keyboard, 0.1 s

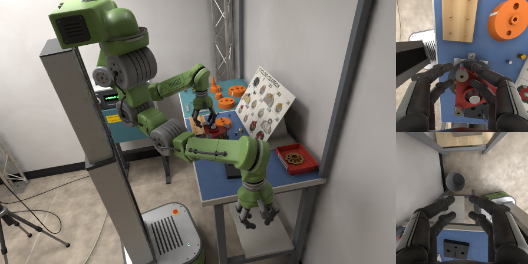R 110 628 454, 10 99 2, -98 10 -15, 25, tips 18 -20 146, 18 21 147, -18 21 147, -18 -20 147. L -34 642 1032, 0 100 0, 98 0 20, 33, tips 18 24 146, 18 -25 147, -18 -25 147, -18 24 147. Base. Camera 759, -6 56 83, 99 11 0

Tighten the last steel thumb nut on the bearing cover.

L> q12
